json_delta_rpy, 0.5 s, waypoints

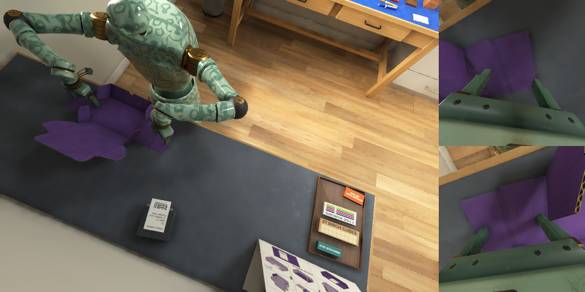R 471 -200 815, 1 0 -100, 5 100 0, 104. L 502 210 848, 3 -20 -98, 54 83 -15, 88. Base. Camera 849 530 1780, -39 -5 -92, -36 93 10

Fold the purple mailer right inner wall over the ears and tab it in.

{"right": {"position": {"x": 3.1, "y": -29.9, "z": 7.5}, "rotation": {"roll": 3.3, "pitch": -0.1, "yaw": 0.0}}, "left": {"position": {"x": 3.8, "y": 14.3, "z": -17.8}, "rotation": {"roll": 9.3, "pitch": 2.9, "yaw": 28.4}, "grip": 0.95}, "base": {"forward": 0.1, "left": 0.0, "turn_left": 0.0}}
